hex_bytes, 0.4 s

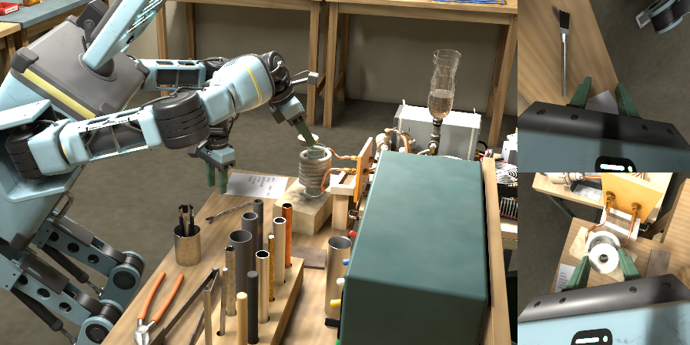R 122 634 1454, 49 86 12, 24 -1 -97, 50. L -109 822 1544, 0 100 0, -62 0 78, 44. Base. Camera 865, 0 45 89, 100 -1 0

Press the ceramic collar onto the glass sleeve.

8087F580B8067F47F6A718008008008008008009A8800800800
